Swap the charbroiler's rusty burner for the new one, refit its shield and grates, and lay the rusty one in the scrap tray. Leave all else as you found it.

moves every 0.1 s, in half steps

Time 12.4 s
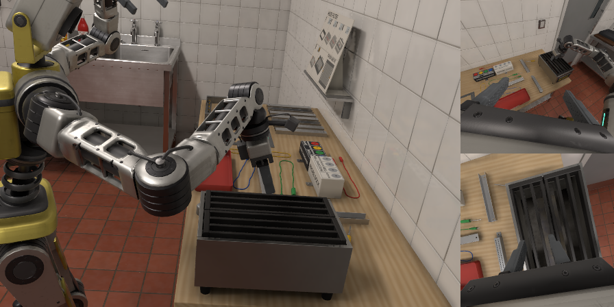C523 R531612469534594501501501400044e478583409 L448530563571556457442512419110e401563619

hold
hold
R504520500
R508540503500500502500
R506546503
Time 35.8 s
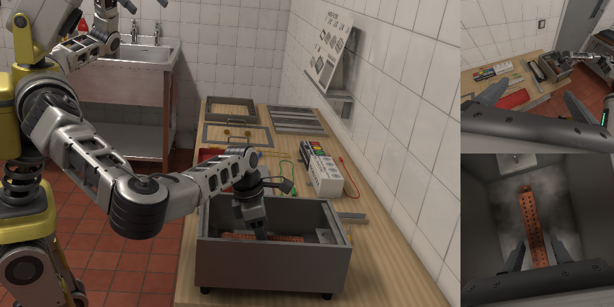C523 R531645459533594500501500400049e470589400 L448530563571556457442512419110e401563619

R500510500
hold
hold
R500500500500500500460
R500500500500500500460
R500500500500500500465
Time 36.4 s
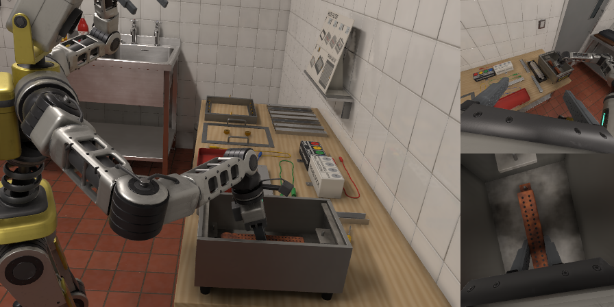C523 R531645459533594500501500400027e470589400 L448530563571556457442512419110e401563619

hold
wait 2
R500466500
R500430500
R502398502
R497390510
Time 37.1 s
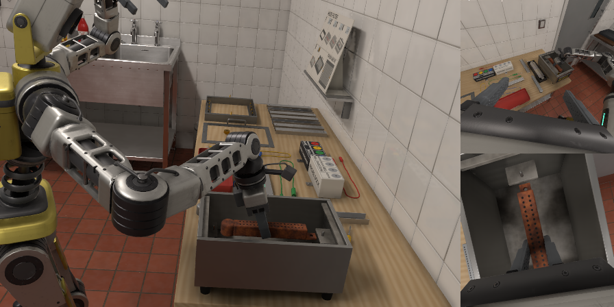C523 R531633459533594500501500400027e470587400 L448530563571556457442512419110e401563619

R492396535500490498500
R484416565500478498500
R477450592500470500500e541498549
R473480608500464500500e543504559
R473496614500462500500e541510563
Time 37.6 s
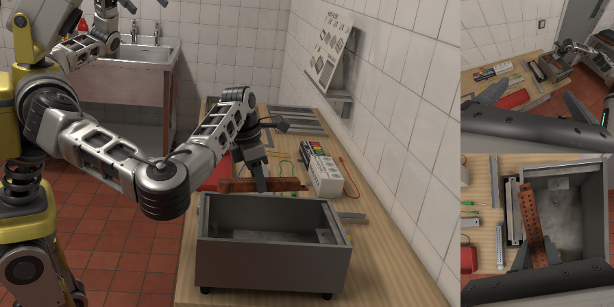C523 R526616477532594507522500402027e479585411 L448530563571556457442512419110e401563619

R473498612500464500500e538510569
R471496611502464500500
R471496613502462498500
R471496611500462498500
R471496611500464500500
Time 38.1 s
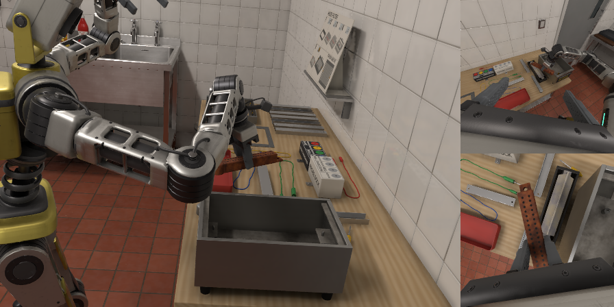C523 R519616508528594518555500416027e489588432 L448530563571556457442512419110e401563619

R471496611502464500500
R469496611502464500500
R469496609500464498500
R469496609500462498500
R469496609502462500500
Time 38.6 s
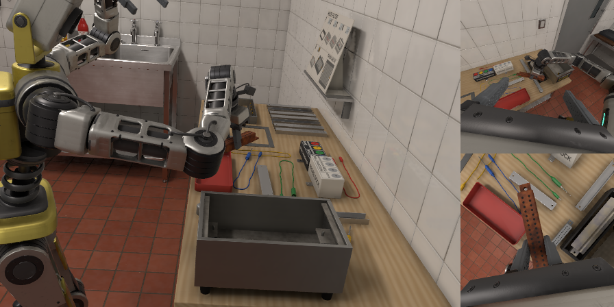C523 R511616539520594526580500440027e492587456 L448530563571556457442512419110e401563619

R469496609502464500500
R469496611502464500500
R469498609500462500500
R469506607502460498500
R472522601502460498500
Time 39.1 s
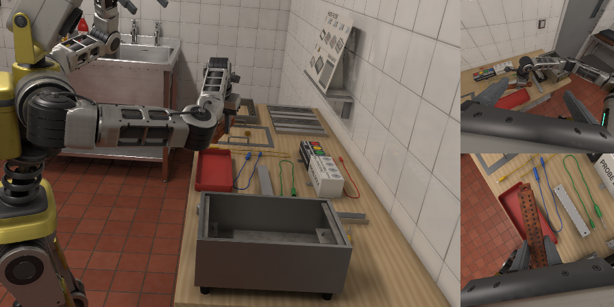C523 R502617569509594532596500473027e486583483 L448530563571556457442512419110e401563619

R479554580502472500500
R486582555502486500500
R495602528
R499606508
R500596498
